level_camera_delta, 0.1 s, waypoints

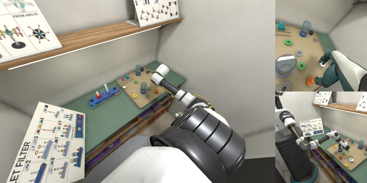R 166 584 609, 0 100 -1, 14 1 99, 49, tips 15 14 124, 23 79 125, 6 79 125, -10 40 66, -21 39 59. Base. Head -38 50. Camera 720, 0 77 64, 100 0 0

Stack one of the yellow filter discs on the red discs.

R534510506500511499500t500500500i500500500m500500500r500500500l500500500 B500500500 E501500
